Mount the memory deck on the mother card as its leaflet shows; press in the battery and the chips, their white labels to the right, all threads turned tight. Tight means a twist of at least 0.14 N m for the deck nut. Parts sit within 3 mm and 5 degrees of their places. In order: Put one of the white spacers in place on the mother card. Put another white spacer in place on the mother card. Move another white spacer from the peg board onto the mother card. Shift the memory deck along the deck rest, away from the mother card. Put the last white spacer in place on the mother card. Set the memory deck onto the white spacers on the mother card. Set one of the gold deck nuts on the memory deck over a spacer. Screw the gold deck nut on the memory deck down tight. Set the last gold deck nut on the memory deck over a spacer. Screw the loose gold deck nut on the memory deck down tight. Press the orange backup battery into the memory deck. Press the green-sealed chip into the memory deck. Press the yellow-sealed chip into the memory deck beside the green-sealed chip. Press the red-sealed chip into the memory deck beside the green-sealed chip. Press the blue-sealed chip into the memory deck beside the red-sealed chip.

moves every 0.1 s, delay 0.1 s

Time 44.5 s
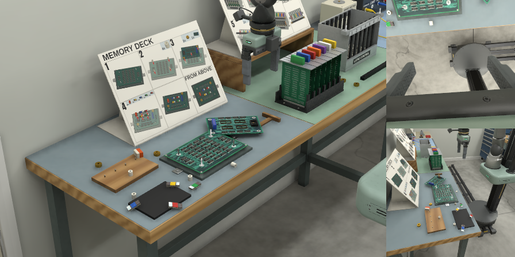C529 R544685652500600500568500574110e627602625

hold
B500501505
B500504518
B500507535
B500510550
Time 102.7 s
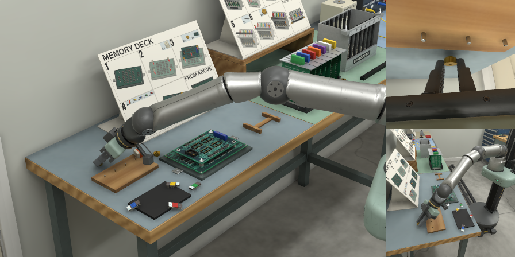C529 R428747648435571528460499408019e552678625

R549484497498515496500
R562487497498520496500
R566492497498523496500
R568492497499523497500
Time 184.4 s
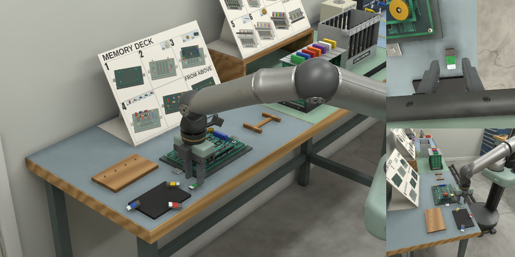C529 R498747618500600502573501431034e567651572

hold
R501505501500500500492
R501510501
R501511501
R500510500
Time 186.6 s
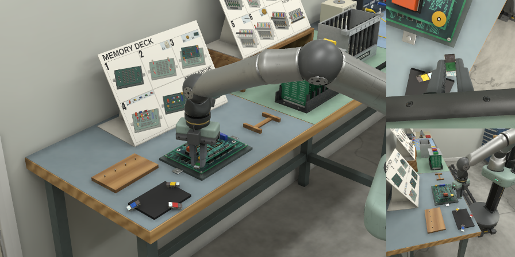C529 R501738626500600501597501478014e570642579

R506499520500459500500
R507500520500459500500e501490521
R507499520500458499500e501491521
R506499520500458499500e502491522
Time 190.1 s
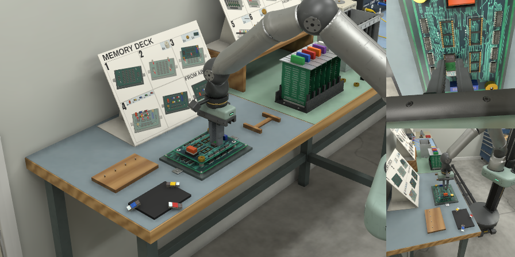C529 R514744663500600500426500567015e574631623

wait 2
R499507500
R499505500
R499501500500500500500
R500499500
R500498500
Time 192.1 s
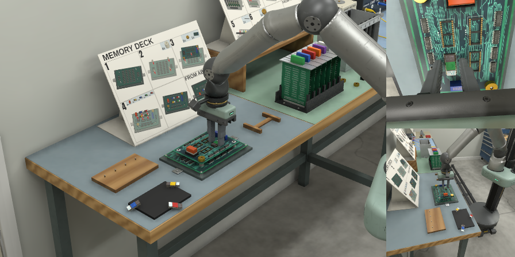C529 R514742663500600499426500567025e575630623

R487483479500512500500
R478487466501518500500
R472493457501523500500
R470499453500525500500
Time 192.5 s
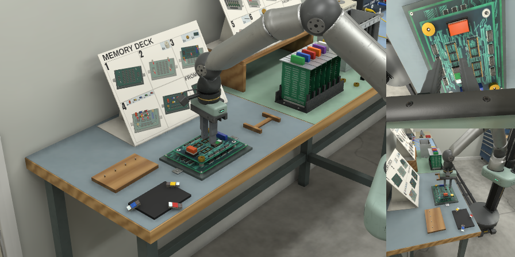C529 R507735652499600500441499581025e575629617

R469501453500526500500e486517468
R469500452500526500500e486519467
R469501452500525500500
R472505457500524501500
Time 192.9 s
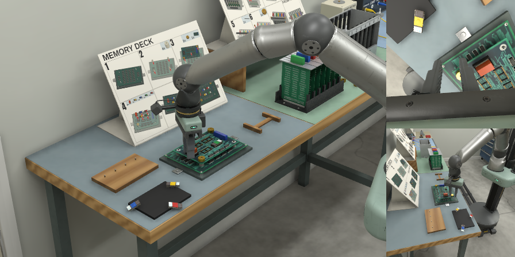C529 R493735632500600501477499597025e569636603

R477514465500519501500
R484519476500513500500
R492520488500507500500
R498515496500503501500
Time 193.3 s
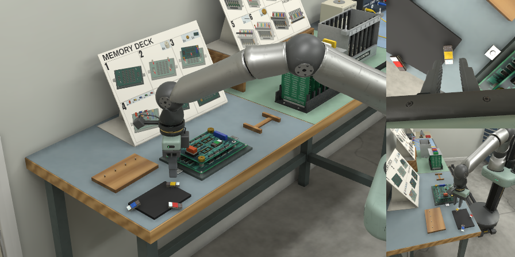C529 R484742618500600501502499600025e563645594

R499508499
hold
hold
hold
R500504501
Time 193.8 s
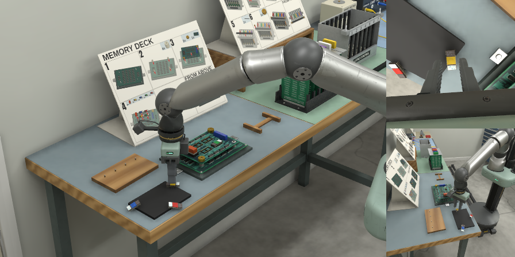C529 R483745618499600501504499600025e562647594

R501509501
R501511501
R500509500
R500506500
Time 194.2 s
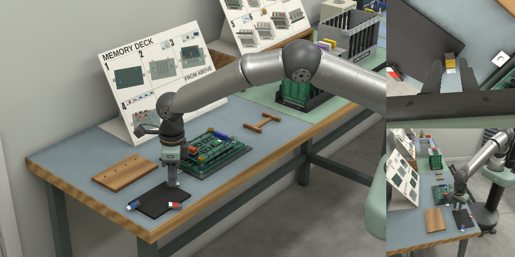C529 R484748618499600501503499600025e562648594

hold
hold
hold
R500500500500500500475
hold
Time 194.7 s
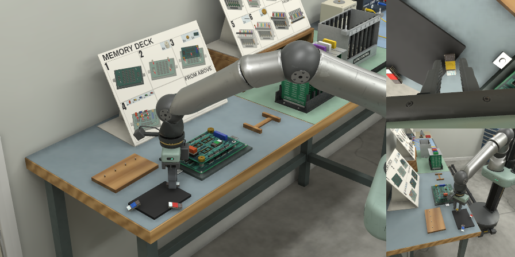C529 R484749618499600501503499600025e561649594

hold
hold
R500495500
R500486501
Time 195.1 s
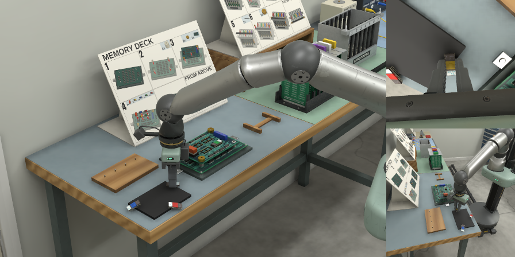C529 R484749618499600501503499600013e561649594

R503474505500497500500
R507465511500492499500e512480504
R515468524500484499500e513476512
R523481539500474499500e514475523
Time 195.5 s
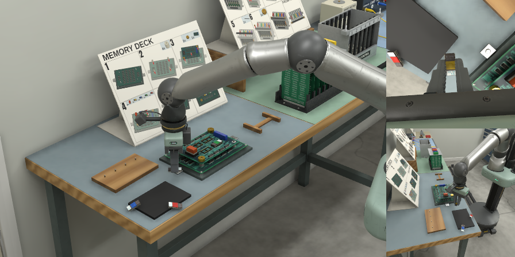C529 R486737622499600501494499600013e564643595

R529492550499468500500e514477531
R532497552499466499500
R530502550500466499500
R527508546500469500500
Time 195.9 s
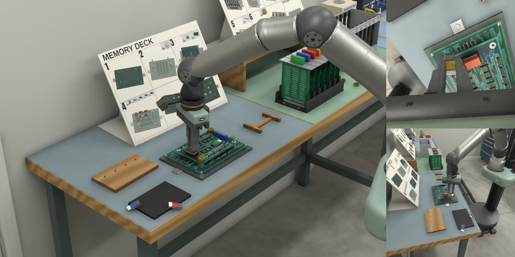C529 R499734643500600500449500586013e571633607

R520514534500477500500
R511517518500487500500
R504514506
R501507502500499500500
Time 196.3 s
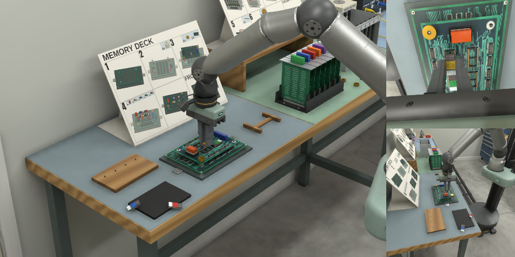C529 R507740655500600499426500567013e573631618

hold
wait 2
R500501499
R500503499
R500505499
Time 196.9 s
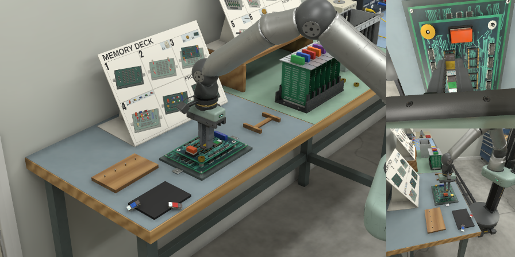C529 R507741655500600499426500567013e573632619

R500505500
R500504500
R500504500
hold
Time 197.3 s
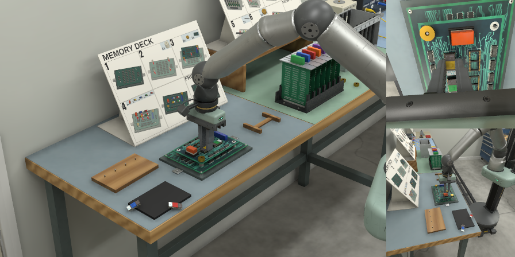C529 R507743655500600499426500567013e572633619

hold
R500507500
R500511500
R500516500
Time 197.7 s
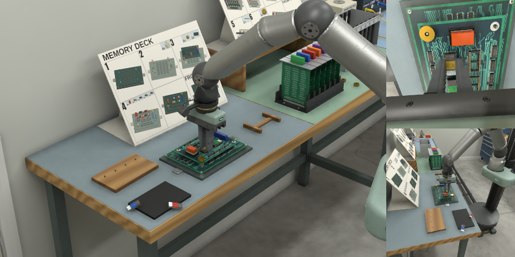C529 R507743655499600500426500567013e572633619

R500520500
R500520500
hold
hold
R500515500
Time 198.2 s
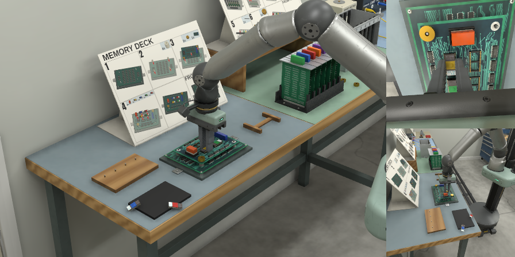C529 R507743655499600500426500567013e572633620

R500509500
R500503500e498501497
R500499500
R500498500
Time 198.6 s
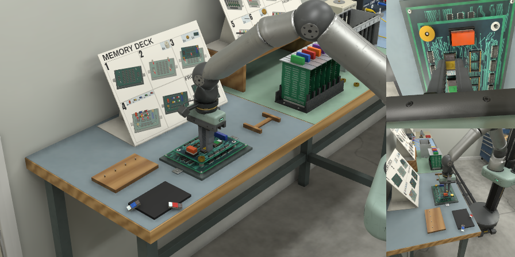C529 R507743655500600500426500567013e572633619

hold
hold
R500500500
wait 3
R500500500500500500513
hold
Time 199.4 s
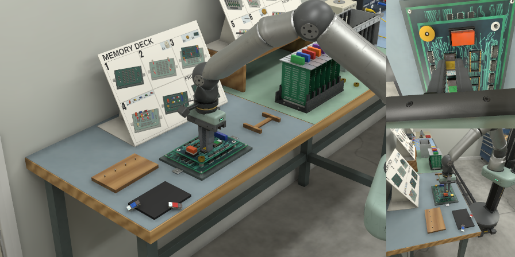C529 R507743655500600500426500567013e572633619

hold
hold
R500496500
R500487499
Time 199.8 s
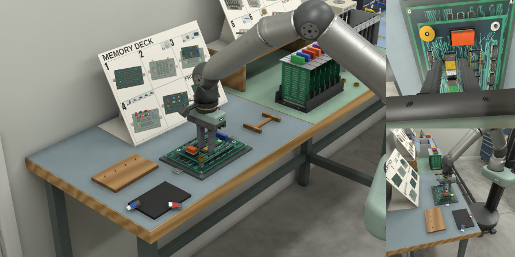C529 R507743655500600500426500567026e572633619

R498480493501502501500
R493479478502507502500
R488483463504513504500
R485490452505516506500
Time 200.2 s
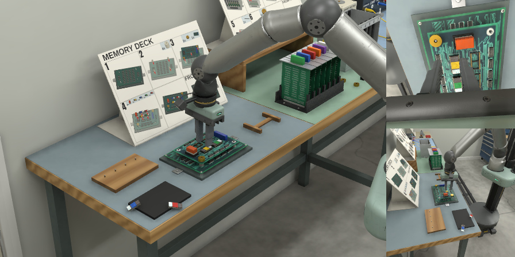C529 R504735648497600502431497573026e575629615

R483497446505518508500
R483500445505518508500e504502453
R483500445504518508500e504506451
R484500445504518509500
